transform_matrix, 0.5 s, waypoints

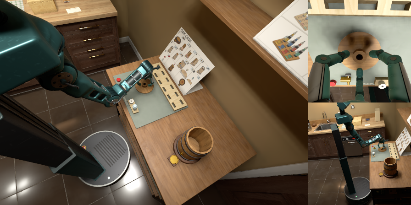R 535 15 62, 0 -1 -100, -76 -64 0, 58, tips 0 -37 152, 32 18 152, -32 19 153. Base. Camera 34 -405 925, 43 26 -86, 68 -72 12
matrix: 0.645 -0.764 -0.001 0.535 -0.764 -0.645 -0.005 0.015 0.004 0.004 -1.000 0.062; gripper: 0.058; thumb: 0.000 -0.037 0.152; index: 0.032 0.018 0.152; middle: -0.032 0.019 0.153
base: 0.000 0.000 0.000

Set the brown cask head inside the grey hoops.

matrix: 0.645 -0.764 -0.001 0.535 -0.764 -0.645 -0.006 0.016 0.004 0.004 -1.000 0.041
